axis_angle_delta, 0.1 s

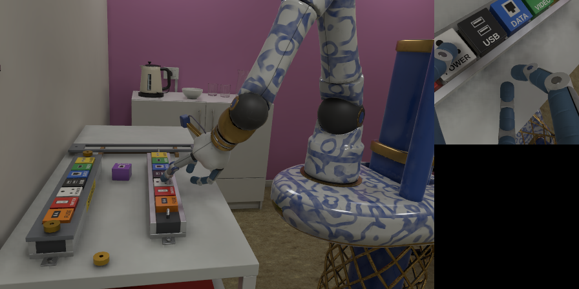R 439 -22 914, 31 -60 -74, -92 -39 -7, 50, tips 0 -69 146, 13 7 146, -13 8 147. Base. Camera 601 731 1214, -28 -92 -28, -96 27 6

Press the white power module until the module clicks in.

position: 0.1 0.0 -0.8; rotation: -0.26 0.95 0.15 4.1; gripper: 4.8; thumb: 0.0 0.3 0.2; index: 0.0 0.0 0.0; middle: 0.0 0.0 0.0
base: 0.0 0.0 0.0
